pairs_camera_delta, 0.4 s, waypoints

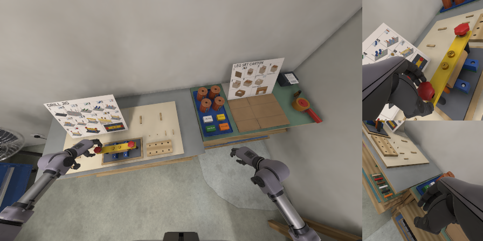R 320 221 712, 0 41 91, -57 -75 34, 22, tips 15 29 124, 22 66 126, 5 65 125, -11 40 66, -27 38 60. L -532 186 766, -1 42 91, -34 85 -40, 46, tips 14 -16 125, 23 -77 125, 5 -77 125, -11 -40 66, -27 -38 59. Base. Head 0 66. Camera 928, 0 -41 -91

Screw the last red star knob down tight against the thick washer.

R: position x=+0 y=+0 z=+0 grip=-1 thumb thumb_x=+0 thumb_y=+1 thumb_z=+0 index index_x=+0 index_y=+1 index_z=+0 middle middle_x=+0 middle_y=+0 middle_z=+0 ring ring_x=+0 ring_y=+0 ring_z=+0 little little_x=+0 little_y=+0 little_z=-1 | L: position x=+2 y=-2 z=+0 rotation rx=+0.9 ry=-14.1 rz=-32.1 thumb thumb_x=+0 thumb_y=+1 thumb_z=+0 index index_x=+1 index_y=+0 index_z=+0 middle middle_x=+0 middle_y=-1 middle_z=+0 ring ring_x=+0 ring_y=+0 ring_z=-1 little little_x=+0 little_y=+0 little_z=+0 | base forward=+0 left=+0 turn_left=+0.0
